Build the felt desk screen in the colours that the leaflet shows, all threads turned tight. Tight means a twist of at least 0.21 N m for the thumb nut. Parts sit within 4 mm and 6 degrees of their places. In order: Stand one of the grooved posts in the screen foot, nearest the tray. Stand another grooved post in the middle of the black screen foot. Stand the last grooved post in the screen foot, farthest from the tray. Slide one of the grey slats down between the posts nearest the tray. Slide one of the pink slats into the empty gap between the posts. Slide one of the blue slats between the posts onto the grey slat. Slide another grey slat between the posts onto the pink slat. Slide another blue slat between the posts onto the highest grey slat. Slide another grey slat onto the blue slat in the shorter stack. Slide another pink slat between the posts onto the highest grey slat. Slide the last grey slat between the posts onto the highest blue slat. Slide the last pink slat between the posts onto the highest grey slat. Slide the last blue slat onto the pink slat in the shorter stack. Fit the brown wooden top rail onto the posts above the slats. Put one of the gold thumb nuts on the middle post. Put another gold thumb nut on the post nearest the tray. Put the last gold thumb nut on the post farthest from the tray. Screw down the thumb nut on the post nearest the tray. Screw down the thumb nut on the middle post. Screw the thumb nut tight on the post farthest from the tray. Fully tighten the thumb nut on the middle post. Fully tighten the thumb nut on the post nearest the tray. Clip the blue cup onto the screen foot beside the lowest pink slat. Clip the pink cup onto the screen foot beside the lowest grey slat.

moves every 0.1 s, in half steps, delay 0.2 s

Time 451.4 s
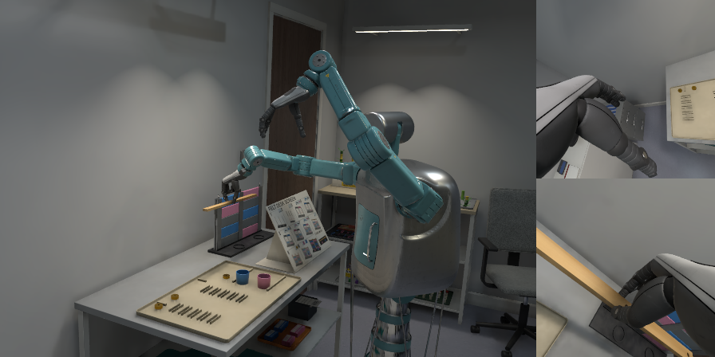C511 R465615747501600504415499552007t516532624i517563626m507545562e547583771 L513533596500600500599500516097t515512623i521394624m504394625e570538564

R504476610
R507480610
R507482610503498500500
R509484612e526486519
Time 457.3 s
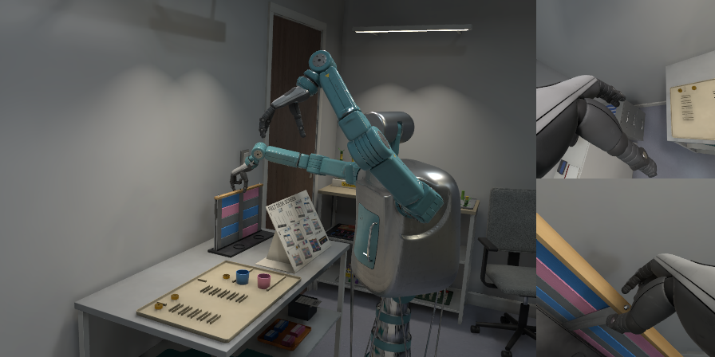C511 R470622811503600508412499548026t515519625i516575626m507544574e560584782 L513533596500600500599500516097t515512623i521394624m504394625e570538564

R500486500
R500470500
R500456500
R500454500
R500462500
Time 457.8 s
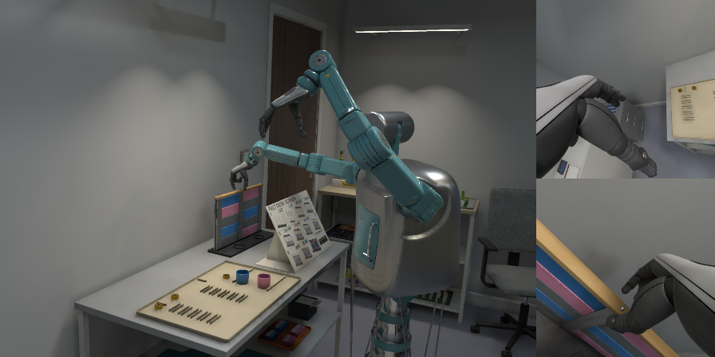C511 R470616811503600508412499548026t515519625i516576626m507544574e559582781 L513533596500600500599500516097t515512623i521394624m504394625e570538564

R500476500
hold
hold
hold
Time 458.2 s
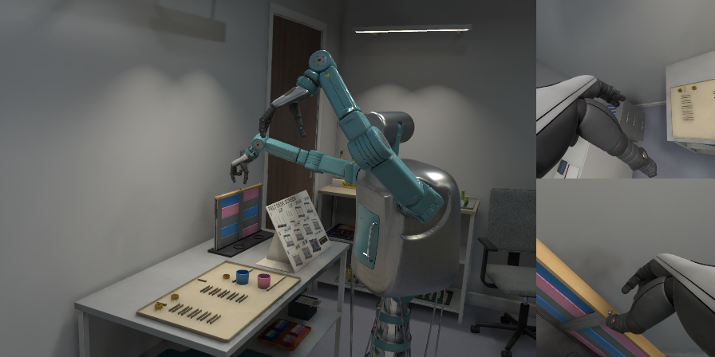C511 R470610811503600508412499548026t515519625i516576626m507544574e558581780 L513533596500600500599500516097t515512623i521394624m504394625e570538564

Rt500499500i500501500m499500501
Rt500493501i500509501m499501512
Rt500482501i503517501m498511533
Rt500474499i502525499m498541548
Rt500476497i502521497m498554539
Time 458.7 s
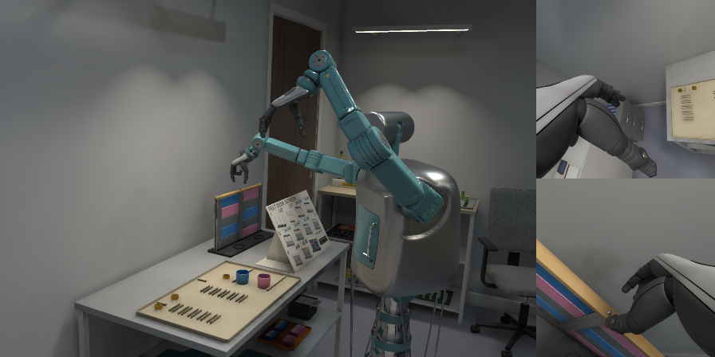C511 R470611811503600508412499548037t515512626i516584627m506544587e558581780 L513533596500600500599500516097t515512623i521394624m504394625e570538564

Ri504514497m500546519
Rm500526502
Rm500514499
hold
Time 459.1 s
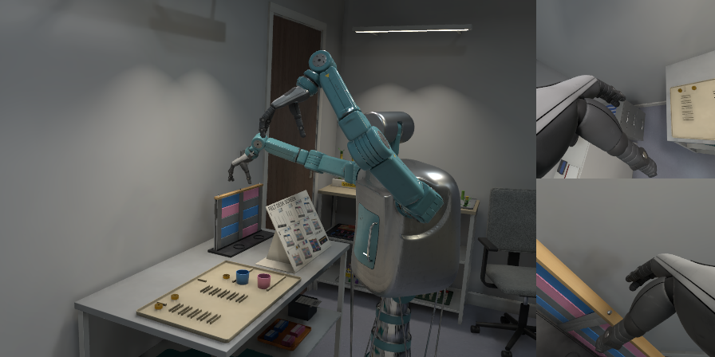C511 R470611811503600508412499548096t515489623i521605624m504599625e558581780 L513533596500600500599500516097t515512623i521394624m504394625e570538564

hold
hold
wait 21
R503502486500502500500t500506502i500498501m500497501
R507504467500506500500t500513501i500493501m500491500
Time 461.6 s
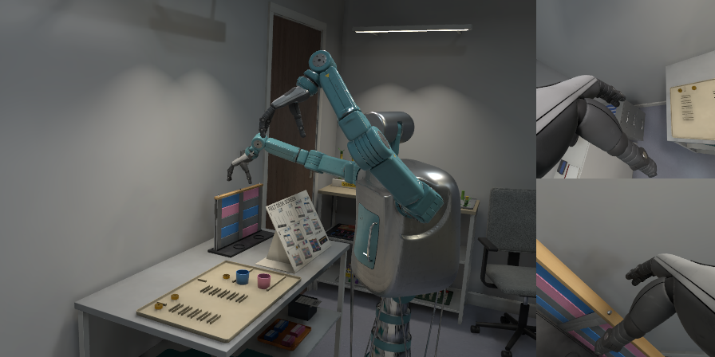C511 R470611811503600508412499548096t515488623i521606624m504606625e558581780 L513533596500600500599500516097t515512623i521394624m504394625e570538564

R509510442500510500500t500516501i500489501m500487500
R513514421499512501500t500513500i500488500m500488500e520502514
R514522402497514500500t500511500i500488500m500487500e519502510
R513526395497516500500t500512500i500488500m500488500
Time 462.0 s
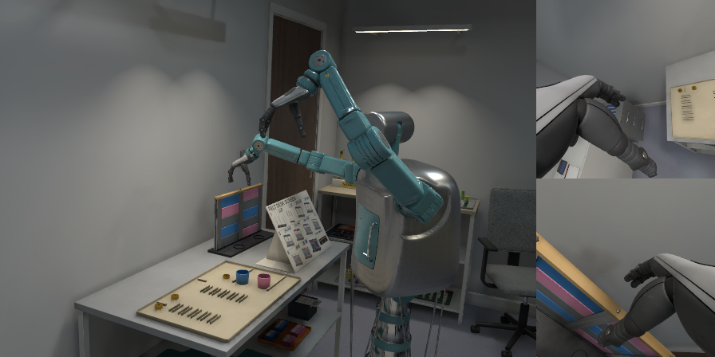C511 R472612799503600508415499553076t515503624i521595625m504594625e562582783 L513533596500600500599500516097t515512623i521394624m504394625e570538564

R507534392497516500500t500513500i500487500m500488500
R501538392496514501500t500504500i500488500m500489500
R498544395497514500500t500503500i500495500m500495500
R496548398499514501500t500502500i500496500m500496500
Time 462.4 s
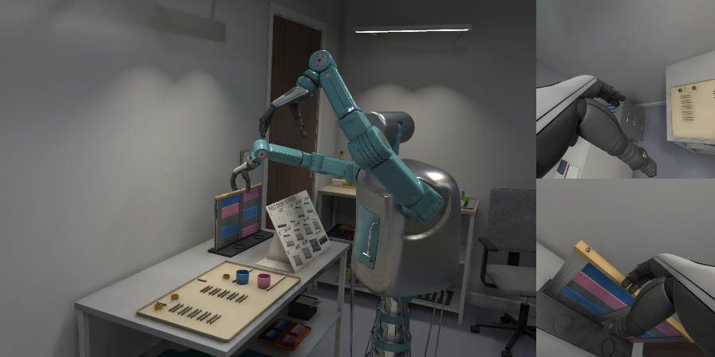C511 R473619777503600506422499562049t515516624i521580625m504580625e560584782 L513533596500600500599500516097t515512623i521394624m504394625e570538564

R490554401499512501500
R486558403497512500500i500497500e453518460
R483560405497510500500t501511498i500491499m500495499
R480560408499510501500t500502500i500498500m500499500
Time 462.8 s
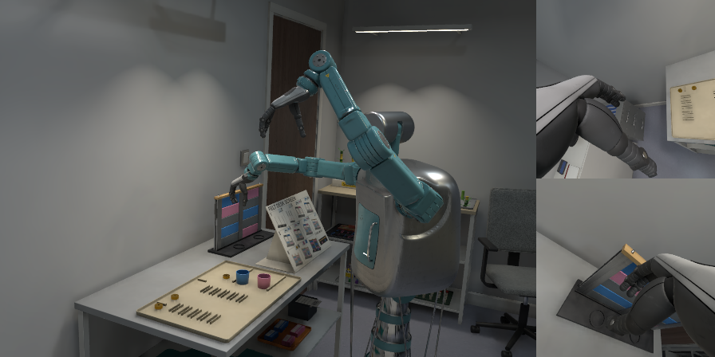C511 R472629758502600505427499569044t515517624i521576625m504576625e551588774 L513533596500600500599500516097t515512623i521394624m504394625e570538564

R480564408499510501500t500499500i500501500
R483564408499512501500m500502501
R486564408499512501500
R489564408499512501500i500501500m500501500
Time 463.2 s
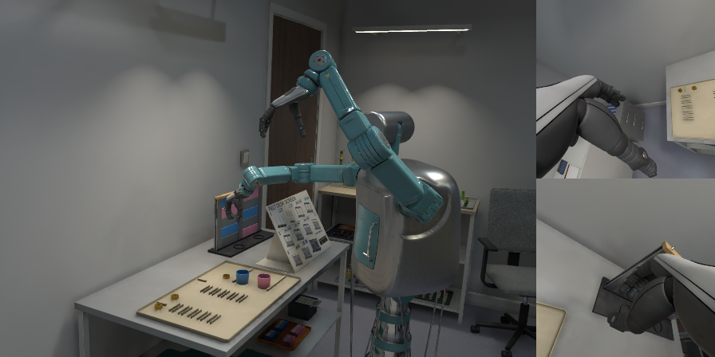C511 R468642738502600503433499574039t515520624i521573625m504574625e540595762 L513533596500600500599500516097t515512623i521394624m504394625e570538564

R492564408499514501500e465530421
R494566408499514501500e469530417
R497566408499516501500e476534410
R500566408497516503500e482536407
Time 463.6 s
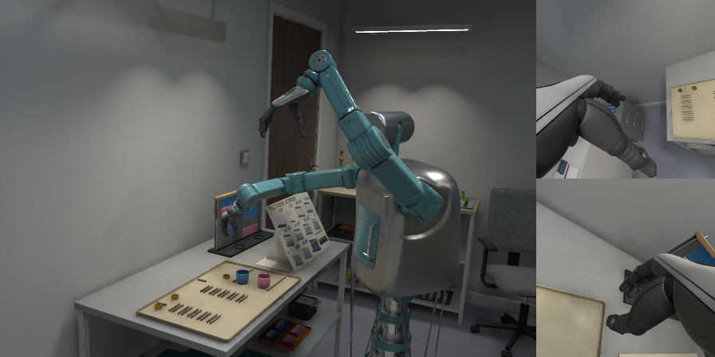C511 R466656718502600502441499581042t515518624i521575625m504575625e533602745 L513533596500600500599500516097t515512623i521394624m504394625e570538564

R500560417497516503500
R502556429499514501500
R501546453
R501536479499502501500
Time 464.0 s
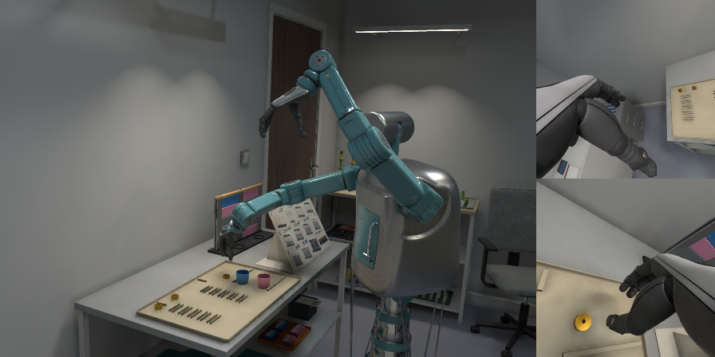C511 R466671698501600500452500588042t515518624i521575625m504575625e530609725 L513533596500600500599500516097t515512623i521394624m504394625e570538564

R499520496
hold
R500500500500500500500
hold
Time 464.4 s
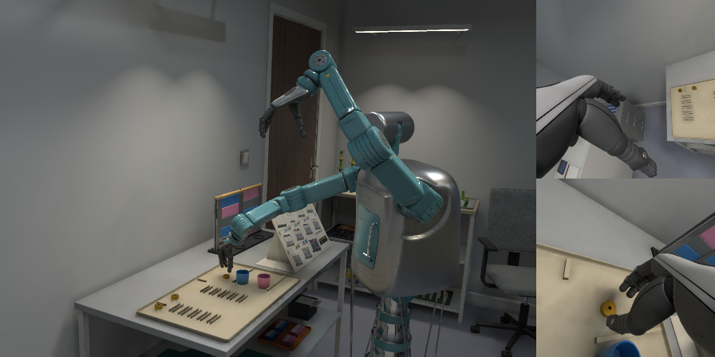C511 R466676695500600500453500588042t515518624i521575625m504575625e531611721 L513533596500600500599500516097t515512623i521394624m504394625e570538564

R500500500
R500508500
R500518500
R500526500
R500530500
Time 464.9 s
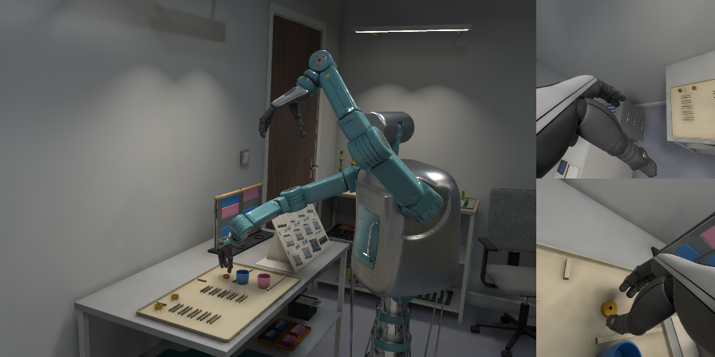C511 R466677695500600500453500588042t515518624i521575625m504575625e531612720 L513533596500600500599500516097t515512623i521394624m504394625e570538564

R500528500
R501522499
R500512500
hold
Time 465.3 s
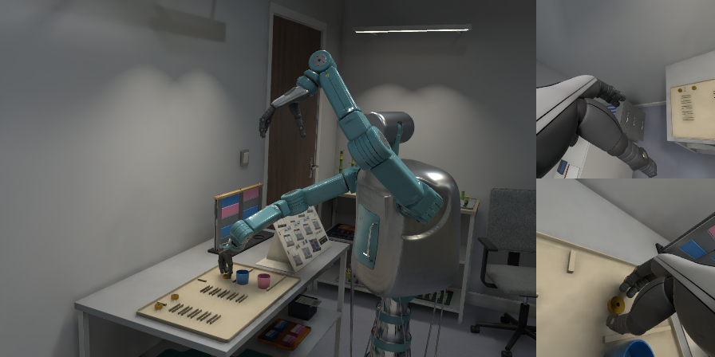C511 R466683695501600500453500588042t515518624i521575625m504575625e532614718 L513533596500600500599500516097t515512623i521394624m504394625e570538564

hold
R500500500
Rt501508500i500495500m500495500
Rt500507501i502496501m499496501
Rt501513499i502491499m500492498
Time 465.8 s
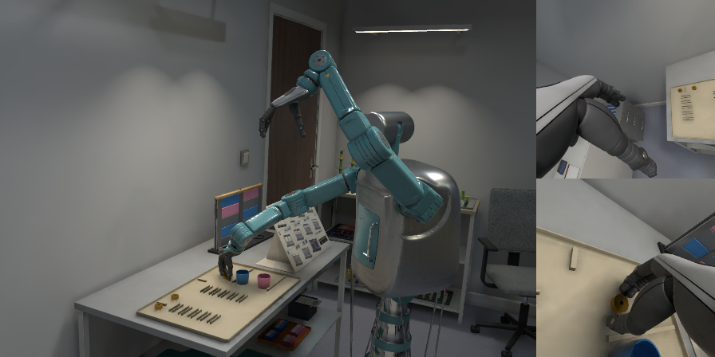C511 R466684695500600500453500588040t515519624i521574625m504575625e532615717 L513533596500600500599500516097t515512623i521394624m504394625e570538564

Rt501514497i501492498m500492497
Rt502514497i500492498m501492497
Rt502513497i499492498m500492497
Rt501513497i499492498m501492497
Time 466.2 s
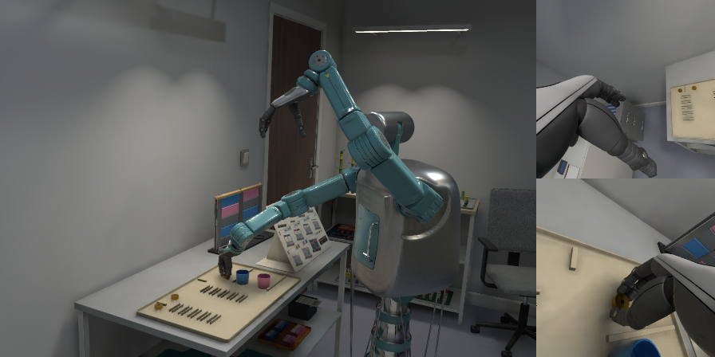C511 R466684695500600500453500588020t517532623i523566624m504567623e532615717 L513533596500600500599500516097t515512623i521394624m504394625e570538564

Rt499513497
Rm501493497
Rt498514496
hold
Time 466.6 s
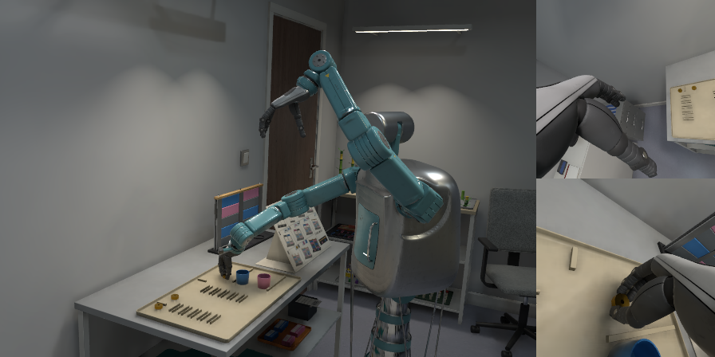C511 R466684695500600500453500588019t516531624i523565624m504565623e532615717 L513533596500600500599500516097t515512623i521394624m504394625e570538564

hold
R500488500
R500474500
R500458500
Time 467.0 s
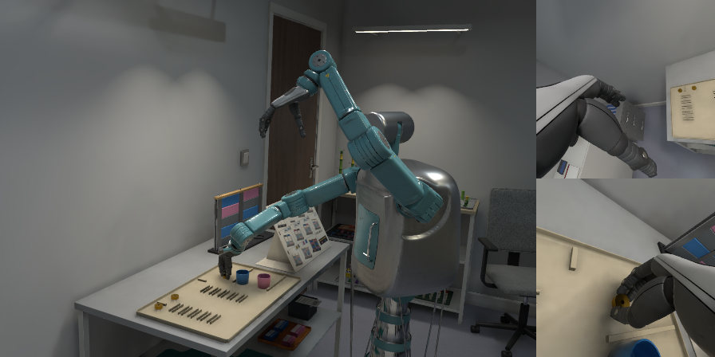C511 R466683695500600500453500588019t515531624i523565624m504566623e532614718 L513533596500600500599500516097t515512623i521394624m504394625e570538564

R501448499
R500452500e490474516
R500466500
R500484500
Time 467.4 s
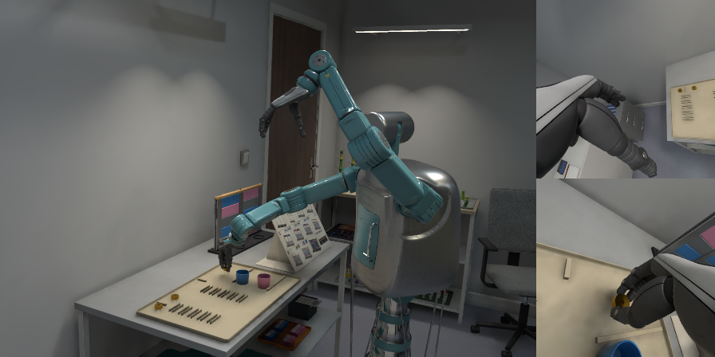C511 R466673695500600500453500588019t515531624i523565624m504566623e530610722 L513533596500600500599500516097t515512623i521394624m504394625e570538564

R500494500
hold
hold
B501500501
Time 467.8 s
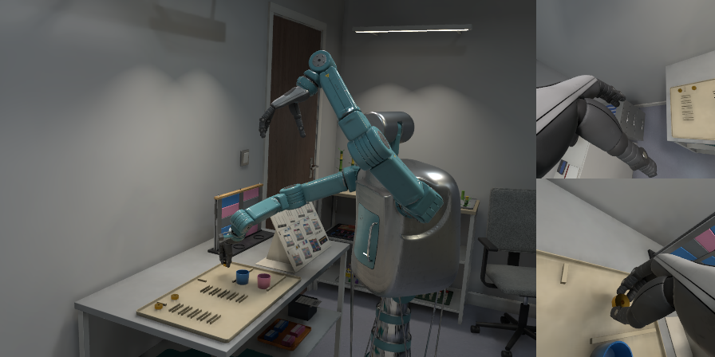C511 R466671695500600500453500588019t515531624i523565624m504566623e530609722 L513533596500600500599500516097t515512623i521394624m504394625e570538564

B508495510
B521486526
B533478542
B540474550
B540475550
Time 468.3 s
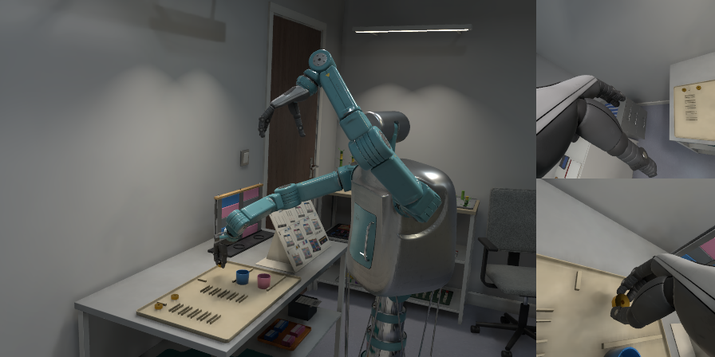C511 R452671686500600500445500584019t515531624i523565624m504566623e517609719 L508533591500600500597500525097t515512623i521394624m504394625e568538564

B532479542
B519487526
hold
hold
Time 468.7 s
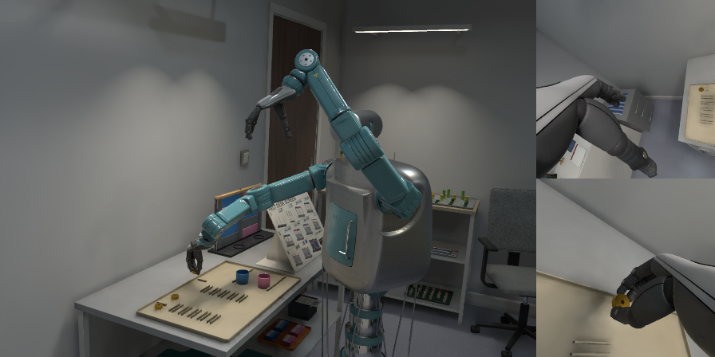C511 R436672673501600500437500577019t515531624i523565624m504566623e495609712 L502533585501600500594499535097t515512623i521394624m504394625e565538564

hold
hold
hold
hold
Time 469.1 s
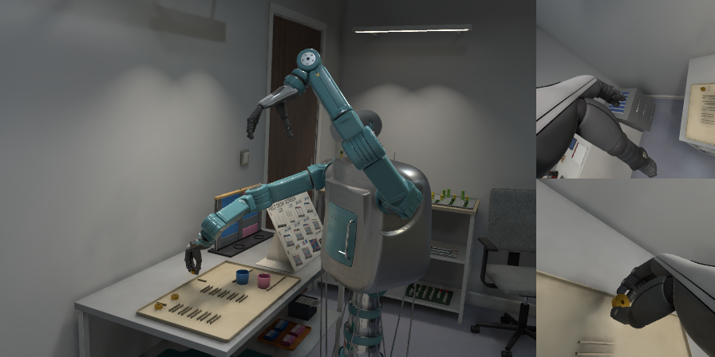C511 R437671673500600500437500577019t515531624i523565624m504566623e495609712 L503533585500600500594500535097t515512623i521394624m504394625e565538564

hold
hold
hold
R500490510500494500500
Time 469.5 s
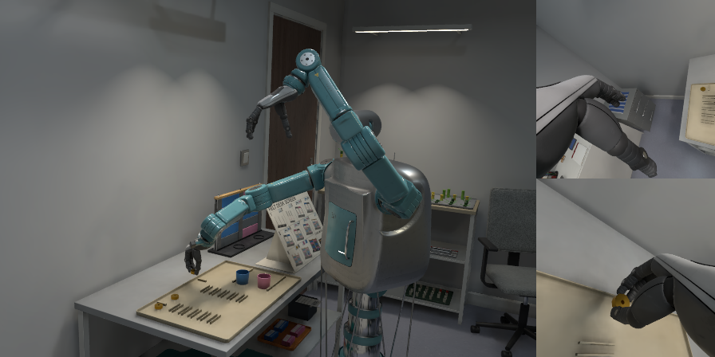C511 R437671673500600500437500577019t515531624i523565624m504566623e495609712 L503533585500600500594500535097t515512623i521394624m504394625e565538564

R499478523500488500500
R496460544500478500500
R496446561500470500500
R495434574500462500500
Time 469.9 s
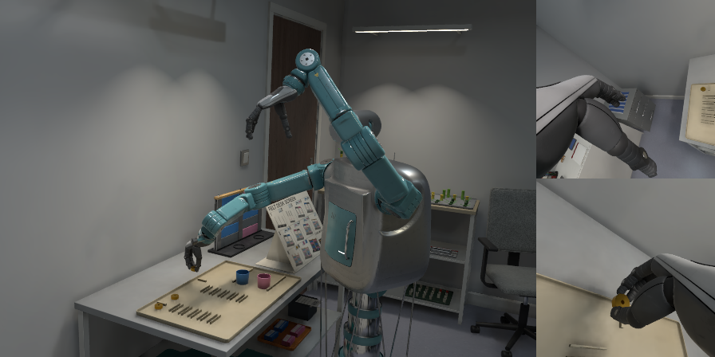C511 R437667678500600500430500571019t515531624i523565624m504566623e494607721 L503533585500600500594500535097t515512623i521394624m504394625e565538564

R497428580499460498500
R500426585499460498500
R501428587500460500500e529452613
R504432587500462500500e539452606
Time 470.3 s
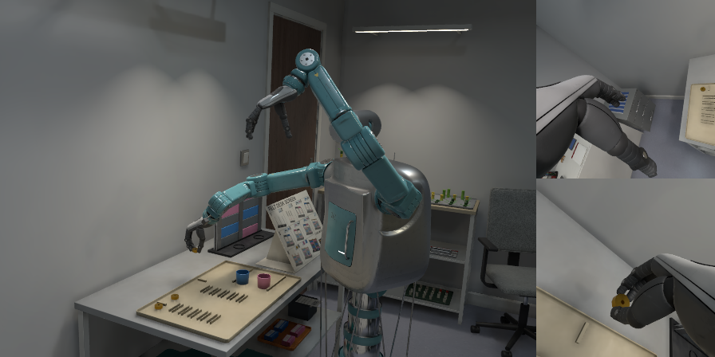C511 R436652694500600500413500549019t515531624i523565624m504566623e496600746 L503533585500600500594500535097t515512623i521394624m504394625e565538564

R508434589499464498500
R511434590500464500500
R513438593502466499500
R516442594502470499500
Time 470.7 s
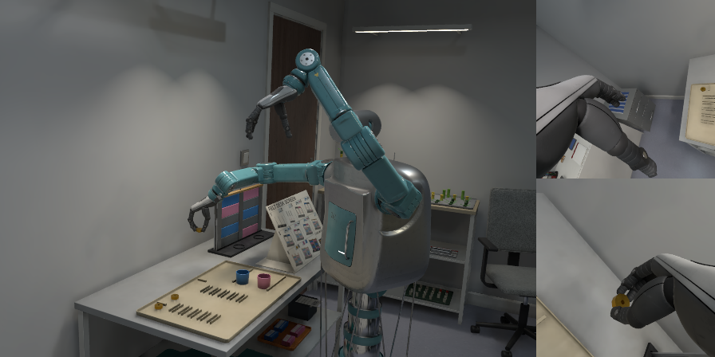C511 R438638713500600500403500523019t515531624i523565624m504566623e506590767 L503533585500600500594500535097t515512623i521394624m504394625e565538564

R519444594499472498500
R524446595499472498500
R527448596500472500500
R528452597500474500500
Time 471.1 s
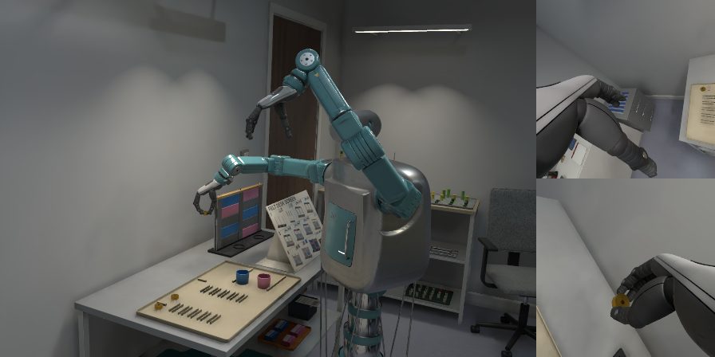C511 R443624736500600500400500499019t515531624i523565624m504566623e521584782 L503533585500600500594500535097t515512623i521394624m504394625e565538564

R529456599500474500500
R530460601500474500500
R532464599500474500500
R535470600502474499500
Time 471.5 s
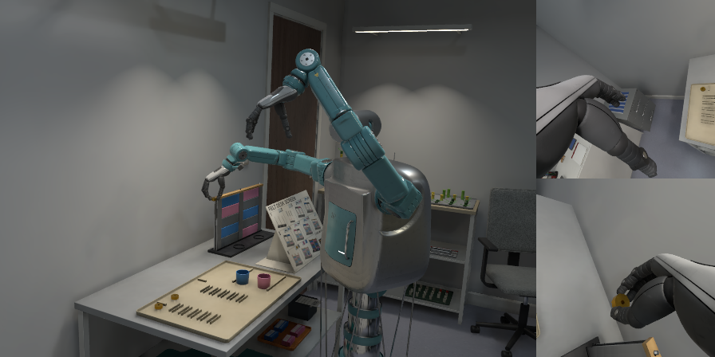C511 R449615757500600500402500480019t515531624i523565624m504566623e536580791 L503533585500600500594500535097t515512623i521394624m504394625e565538564

R536476602502474499500e545500515
R537482603500474500500
R540488604500474500500
R543492604502474499500
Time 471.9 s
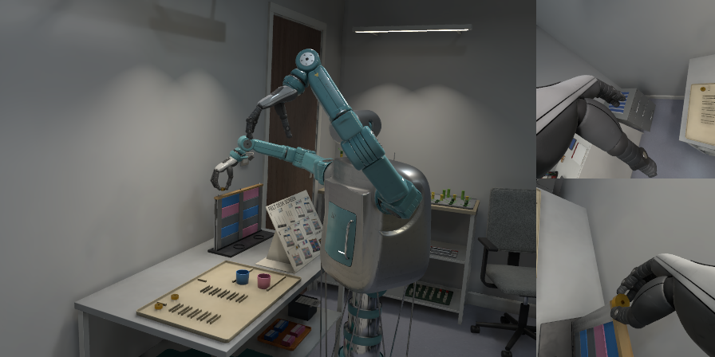C511 R457610779500600499408500462019t515531624i523565624m504566623e547579795 L503533585500600500594500535097t515512623i521394624m504394625e565538564

R541496603502472499500
R541498603502472499500
R542500600500474500500
R536502587501478502500
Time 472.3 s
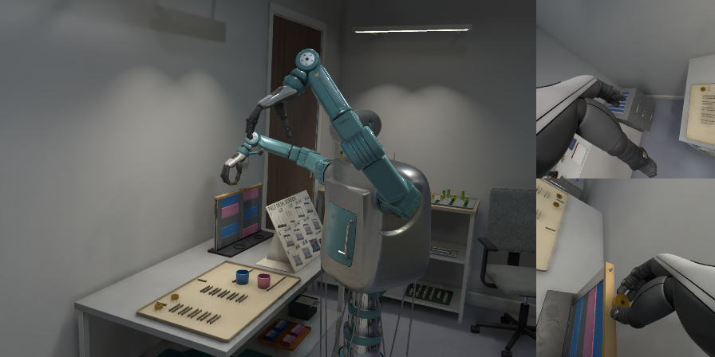C511 R466609801500600499417500444019t515531624i523565624m504566623e549579795 L503533585500600500594500535097t515512623i521394624m504394625e565538564

R528506568503484501500
R516516540502490499500
R507524517
R502518503
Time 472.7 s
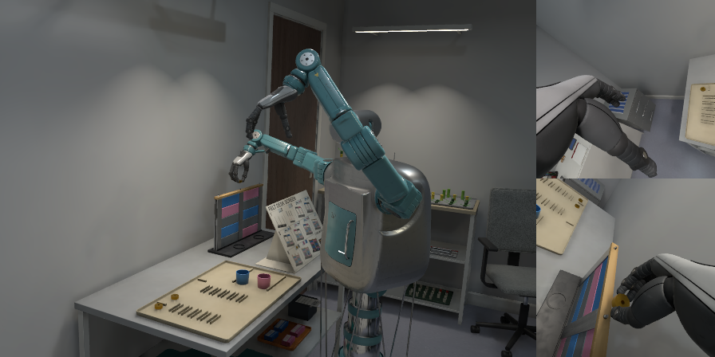C511 R471612813500600499423499436019t515531624i523565624m504566623e545579794 L503533585500600500594500535097t515512623i521394624m504394625e565538564

R501506502502500499500
hold
hold
R501510502
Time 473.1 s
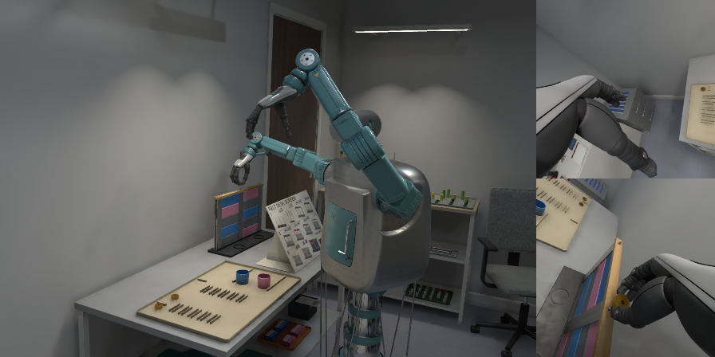C511 R472613814500600500423500436019t515531624i523565624m504566623e545580794 L503533585500600500594500535097t515512623i521394624m504394625e565538564

R501518502
R501518502
R503514501
R500512500
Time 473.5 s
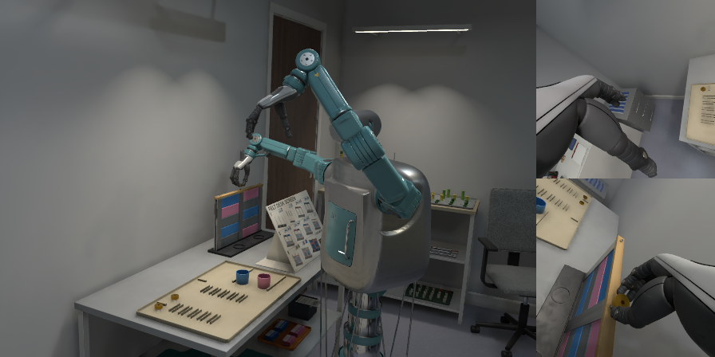C511 R472617814500600500423500436019t515531624i523565624m504566623e546580794 L503533585500600500594500535097t515512623i521394624m504394625e565538564

R500510500500506500500
R499506498500534500500
R500502500500564500500
R500502500500580500500e582492509
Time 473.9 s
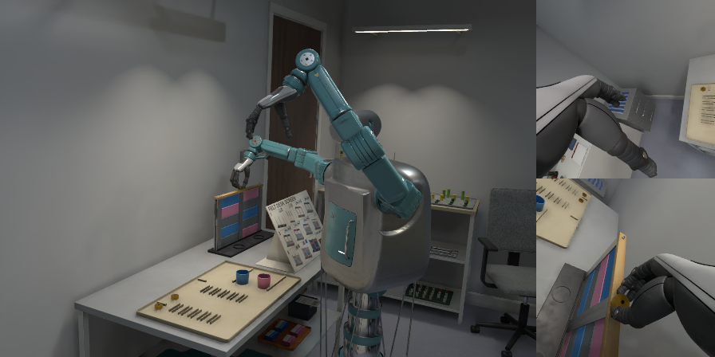C511 R472618814501600500414501449019t515531624i523565624m504566623e550580795 L503533585500600500594500535097t515512623i521394624m504394625e565538564

R500502500500584500500
R499502498501586502500
R499502498501586502500
R500504500500588500500e515468497
